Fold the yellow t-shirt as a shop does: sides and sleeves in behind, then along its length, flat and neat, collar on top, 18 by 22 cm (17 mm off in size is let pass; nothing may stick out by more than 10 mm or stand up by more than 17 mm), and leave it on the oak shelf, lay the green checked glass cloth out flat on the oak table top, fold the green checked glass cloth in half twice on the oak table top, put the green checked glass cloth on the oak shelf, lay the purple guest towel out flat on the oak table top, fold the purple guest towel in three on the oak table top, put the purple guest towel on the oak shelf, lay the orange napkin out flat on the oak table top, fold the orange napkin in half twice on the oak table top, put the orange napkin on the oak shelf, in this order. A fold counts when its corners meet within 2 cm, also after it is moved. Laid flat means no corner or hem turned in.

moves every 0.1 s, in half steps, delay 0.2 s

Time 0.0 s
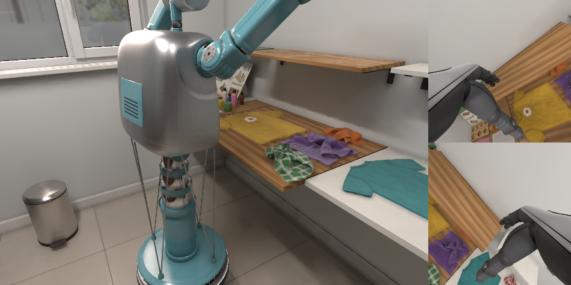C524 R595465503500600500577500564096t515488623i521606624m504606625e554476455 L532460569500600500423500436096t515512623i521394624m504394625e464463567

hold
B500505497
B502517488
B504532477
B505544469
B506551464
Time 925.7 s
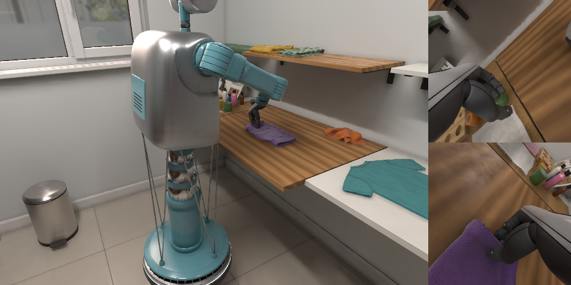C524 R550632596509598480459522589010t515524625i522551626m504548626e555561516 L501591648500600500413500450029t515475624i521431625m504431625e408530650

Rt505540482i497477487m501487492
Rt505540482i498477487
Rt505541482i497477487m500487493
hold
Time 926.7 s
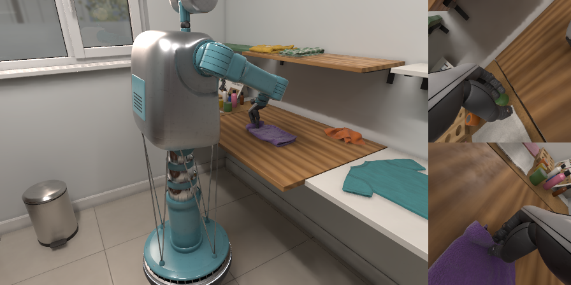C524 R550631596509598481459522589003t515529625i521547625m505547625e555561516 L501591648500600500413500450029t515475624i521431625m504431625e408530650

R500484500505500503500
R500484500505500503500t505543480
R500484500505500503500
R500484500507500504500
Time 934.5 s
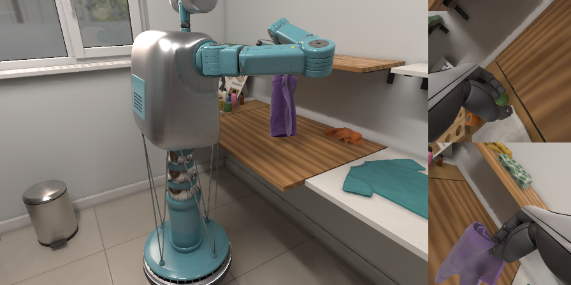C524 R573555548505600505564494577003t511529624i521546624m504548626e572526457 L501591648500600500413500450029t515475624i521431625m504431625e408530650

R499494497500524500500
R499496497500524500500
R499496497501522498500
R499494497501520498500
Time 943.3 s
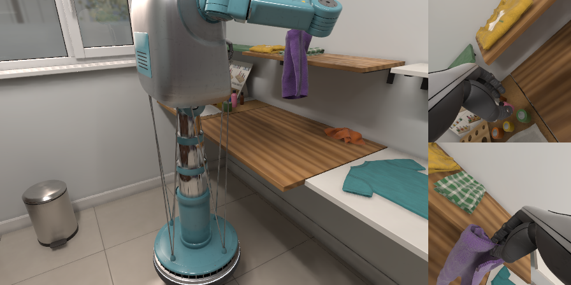C524 R586511553508600505586491550002t510529624i521546624m504549627e579498476 L513548655500600500413500450029t515475624i521431625m504431625e419493654

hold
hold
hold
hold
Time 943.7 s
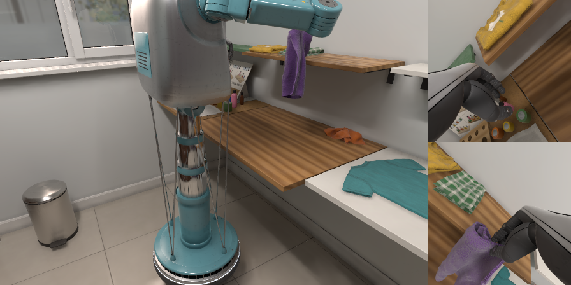C524 R586511553508600505586491550002t510529624i521546624m504549627e579498476 L513548655500600500413500450029t515475624i521431625m504431625e419493654

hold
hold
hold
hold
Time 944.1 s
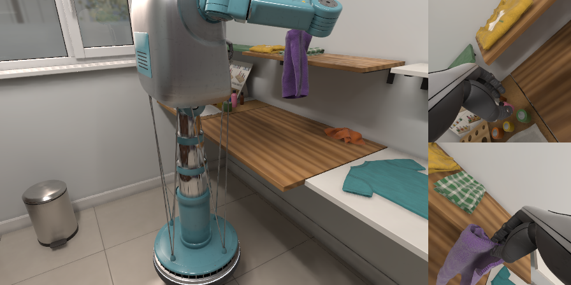C524 R586511553508600505586491550002t510529624i521546624m504549627e579498476 L513548655500600500413500450029t515475624i521431625m504431625e419493654

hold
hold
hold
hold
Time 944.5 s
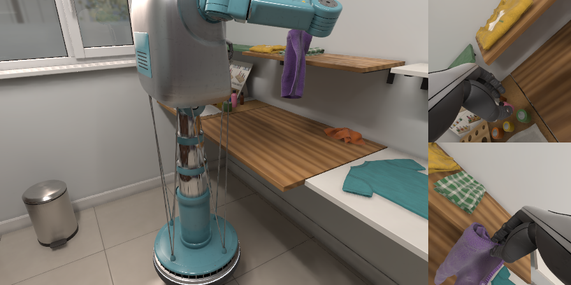C524 R586511553508600505586491550002t510529624i521546624m504549627e579498476 L513548655500600500413500450029t515475624i521431625m504431625e419493654

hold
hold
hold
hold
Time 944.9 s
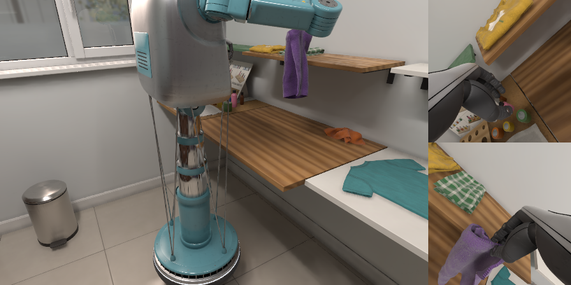C524 R586511553508600505586491550002t510529624i521546624m504549627e579498476 L513548655500600500413500450029t515475624i521431625m504431625e419493654

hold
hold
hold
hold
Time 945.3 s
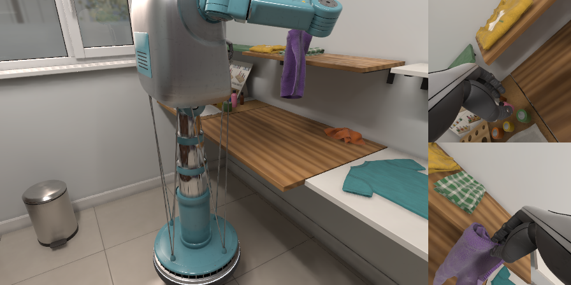C524 R586511553508600505586491550002t510529624i521546624m504549627e579498476 L513548655500600500413500450029t515475624i521431625m504431625e419493654

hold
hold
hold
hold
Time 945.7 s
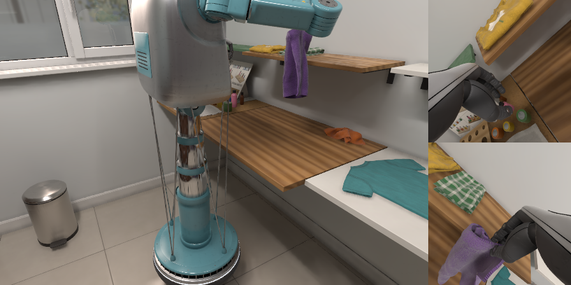C524 R586511553508600505586491550002t510529624i521546624m504549627e579498476 L513548655500600500413500450029t515475624i521431625m504431625e419493654

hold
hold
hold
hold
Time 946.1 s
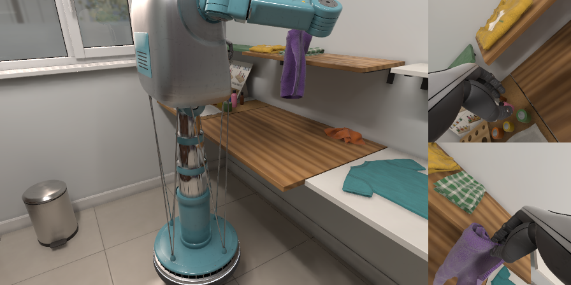C524 R586511553508600505586491550002t510529624i521546624m504549627e579498476 L513548655500600500413500450029t515475624i521431625m504431625e419493654

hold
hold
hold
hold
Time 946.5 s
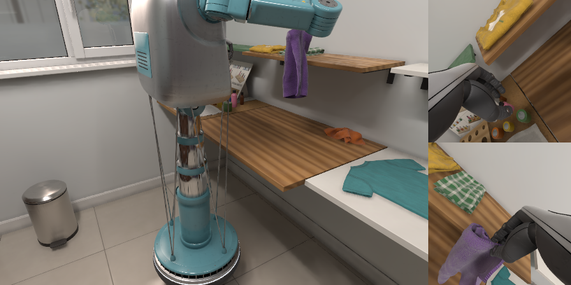C524 R586511553508600505586491550002t510529624i521546624m504549627e579498476 L513548655500600500413500450029t515475624i521431625m504431625e419493654

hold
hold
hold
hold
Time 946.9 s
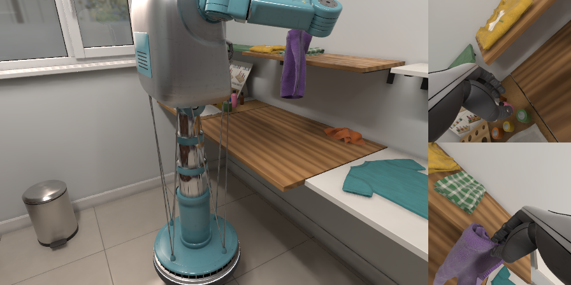C524 R586511553508600505586491550002t510529624i521546624m504549627e579498476 L513548655500600500413500450029t515475624i521431625m504431625e419493654

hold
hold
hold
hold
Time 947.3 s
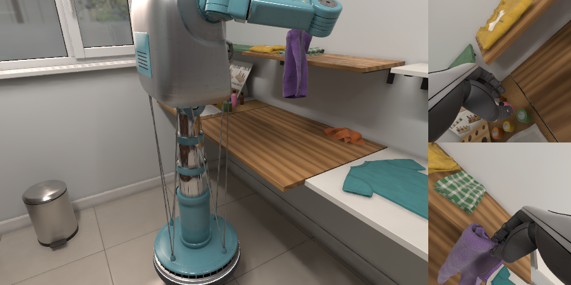C524 R586511553508600505586491550002t510529624i521546624m504549627e579498476 L513548655500600500413500450029t515475624i521431625m504431625e419493654

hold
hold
R502502501
R505506503e501492494
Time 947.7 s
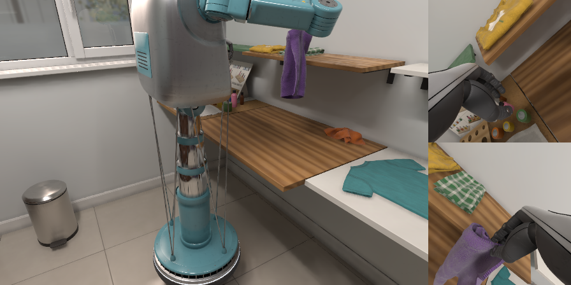C524 R586511553508600505586491550002t510529624i521546624m504549627e579498476 L513548655500600500413500450029t515475624i521431625m504431625e419493654

R511512504501500498500e501490487
R515516506502500497500e500496488
R520522509503502495500e499506495
R524528511503502495500e498512496
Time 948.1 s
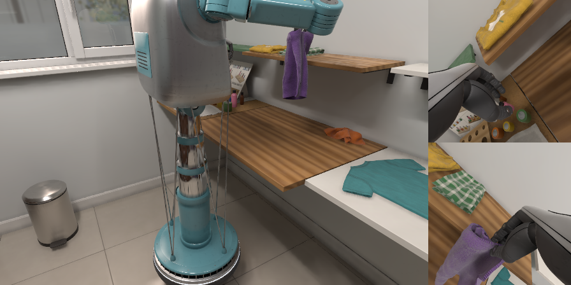C524 R587512554509599505586490550002t510529624i521546624m504549627e579497475 L513548655500600500413500450029t515475624i521431625m504431625e419493654

R525528512503500495500
R524528511503500495500
R525526509
R525526509502500497500
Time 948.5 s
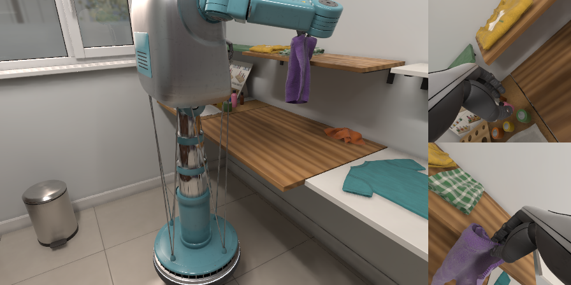C524 R592518557512599507586486550002t510530624i521546624m503549627e578499473 L513548655500600500413500450029t515475624i521431625m504431625e419493654

R527522513504500493500
R528522516504500493500
R528520516504500493500e495522504
R528516516504500493500
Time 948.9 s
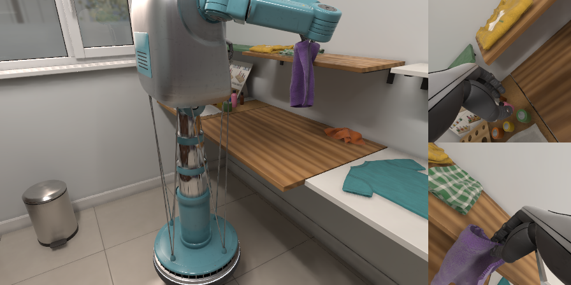C524 R598523559516598509585482549002t510530624i521546624m503549627e578502473 L513548655500600500413500450029t515475624i521431625m504431625e419493654

R530516517504500493500
R529516519506500494500
R530516517503500495500
R531514518503500495500
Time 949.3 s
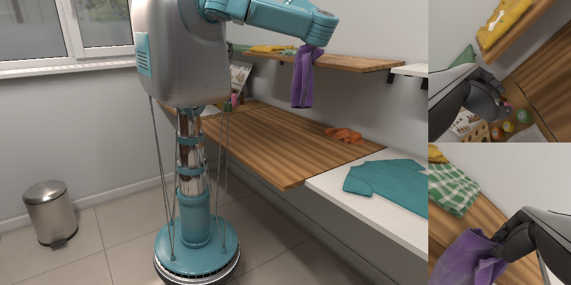C524 R605527563521597511584477549002t510530624i521546624m503549627e577506474 L513548655500600500413500450029t515475624i521431625m504431625e419493654

R533510519504500493500
R533508519504500493500
R531506518503500495500
R533504519503500495500
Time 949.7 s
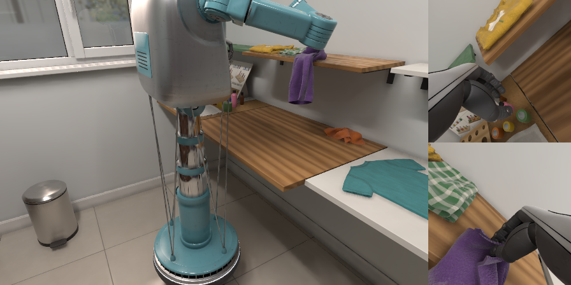C524 R611530567524596514583472548002t510530624i521546624m503549627e576508476 L513548655500600500413500450029t515475624i521431625m504431625e419493654

R533504519
R533504519502500497500
R535504520503500495500
R533504519
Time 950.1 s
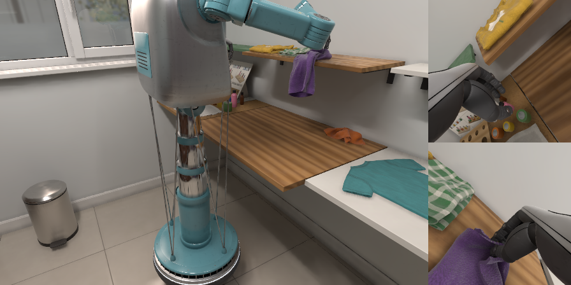C524 R618531571527595515582469548002t510530624i521546624m503549627e576508480 L513548655500600500413500450029t515475624i521431625m504431625e419493654

R530504517504500498500
R524502514504500498500m502484490e502492513
R517502510
R509500505
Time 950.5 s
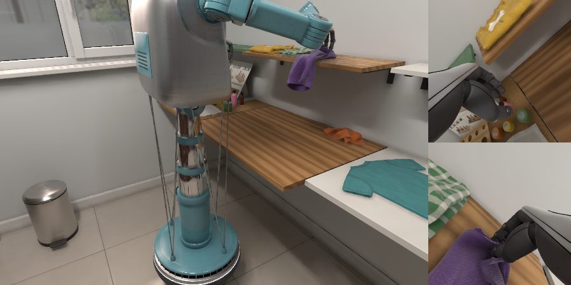C524 R625532575529594517582467547002t510530624i521546624m503549627e576509484 L513548655500600500413500450029t515475624i521431625m504431625e419493654

R503500502501500498500
R502500501
hold
hold
